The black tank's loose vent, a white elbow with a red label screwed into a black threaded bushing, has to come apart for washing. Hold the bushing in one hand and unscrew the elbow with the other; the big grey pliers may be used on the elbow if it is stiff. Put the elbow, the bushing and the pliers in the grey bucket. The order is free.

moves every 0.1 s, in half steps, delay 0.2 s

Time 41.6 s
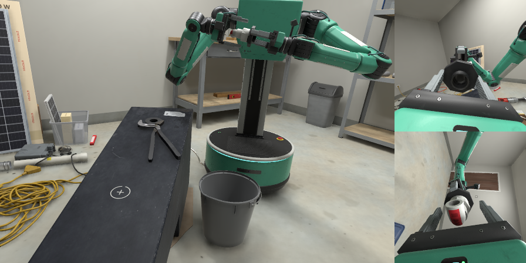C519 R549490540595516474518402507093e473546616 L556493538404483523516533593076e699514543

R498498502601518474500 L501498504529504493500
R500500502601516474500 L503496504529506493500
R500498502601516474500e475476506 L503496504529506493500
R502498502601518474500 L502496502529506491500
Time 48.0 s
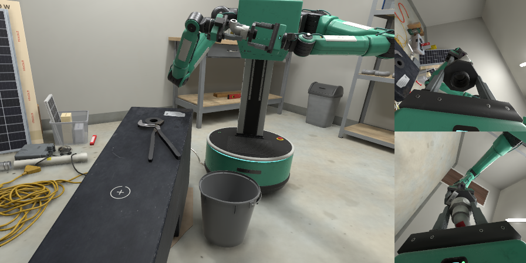C519 R549489540596514477525424560051e477548615 L556491538404485524522408531075e701492535

hold
R486500500
R476498504
R467496507503506504500
R465494510507506503500 L506502501
R463500508522510501500 L520502497
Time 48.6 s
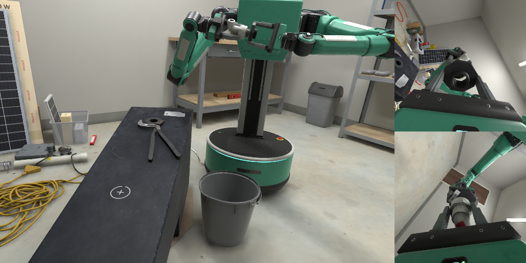C519 R546489541596515475527424559051e476548616 L557490539404485525523408531075e701492535

R466512501538518498500 L540502494
R483526493552526496500 L560500493
R501540484560530497500 L573500491
R511546480564534496500 L579500488
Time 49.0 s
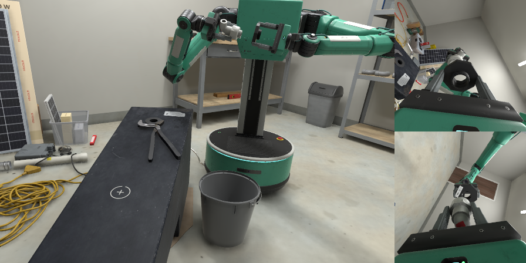C519 R538491541593520469532414540051e470545622 L562491538404485525523408531075e705491537

R511548480564536494500e483486507 L579498488e559472539
R509546482564536494500e490490500 L577498490e555472540
R509548482564538492500 L573498491e551476541
R509546480562540492500 L562500492
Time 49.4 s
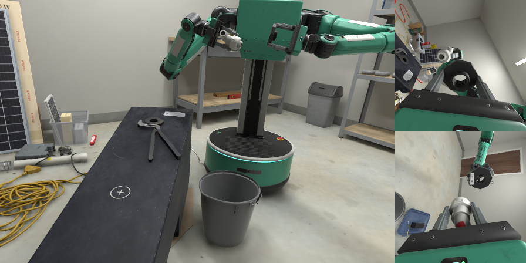C519 R540501537585534460532406488051e464541625 L579491535404485525523408531075e718487545

R509548482560542493500 L544498495
R507546483560544493500 L522498497
R507546483559546491500
R509546482557546489500 L500498502
